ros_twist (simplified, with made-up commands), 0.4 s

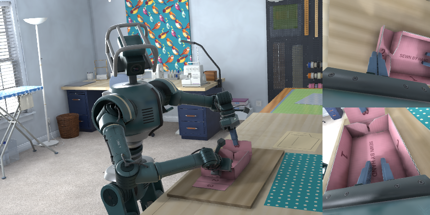R 464 -44 29, 1 85 -52, 100 0 2, 24. L 452 153 81, 25 -6 -97, -1 -100 6, 1. Base. Camera 993 -1512 639, -47 86 -21, 88 47 -8

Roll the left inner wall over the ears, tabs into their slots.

right_twist: {linear: {x: 0.000, y: 0.000, z: 0.000}, angular: {x: 0.00, y: 0.00, z: 0.00}}
right_gripper: {position: 0.024}
left_twist: {linear: {x: -0.002, y: -0.093, z: 0.060}, angular: {x: 0.20, y: 0.00, z: 0.00}}
left_gripper: {position: 0.000}
cmd_vel: {linear: {x: 0.000, y: 0.000}, angular: {z: 0.000}}
